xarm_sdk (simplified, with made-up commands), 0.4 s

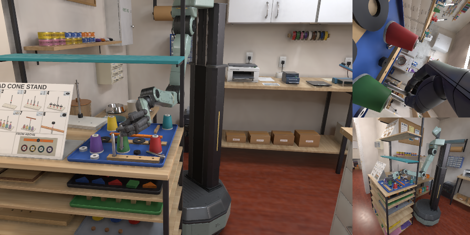R 697 419 976, 96 7 -26, -8 100 0, 6, tips 19 44 148, 31 69 151, 8 69 150, -13 50 68. Base. Camera 1096 1293 1327, -57 -76 -31, -80 60 0
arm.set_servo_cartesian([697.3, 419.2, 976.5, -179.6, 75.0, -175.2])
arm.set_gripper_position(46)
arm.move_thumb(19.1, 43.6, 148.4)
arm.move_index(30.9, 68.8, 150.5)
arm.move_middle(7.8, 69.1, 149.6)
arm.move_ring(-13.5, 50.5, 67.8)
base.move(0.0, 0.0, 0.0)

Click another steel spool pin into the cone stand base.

arm.set_servo_cartesian([708.5, 324.7, 979.5, -179.8, 74.9, -185.6])
arm.set_gripper_position(0)
arm.move_thumb(21.2, 59.7, 142.6)
arm.move_index(29.0, 58.9, 147.1)
arm.move_middle(7.3, 61.8, 146.5)
arm.move_ring(-13.4, 50.5, 67.6)
base.move(-0.1, 0.0, 0.0)
